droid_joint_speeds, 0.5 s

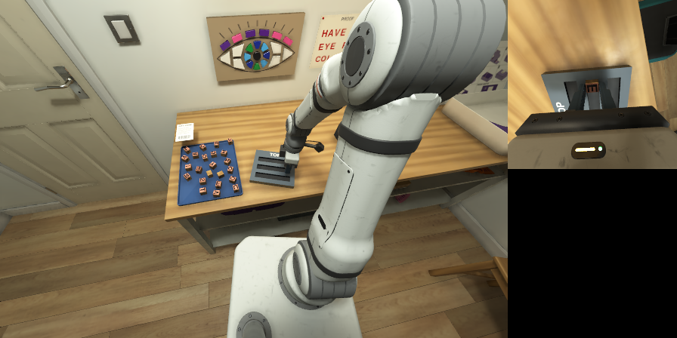R joints -4 15 131 0 34 102, 439 27 37, 0 0 -100, -99 13 0, 26. Torso joints 397. Camera -3 153 620, 59 2 -80, 3 -100 0

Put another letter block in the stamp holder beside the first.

[-0.01, -0.05, -0.02, 0.00, 0.07, 0.01, 0.71, 0.000]
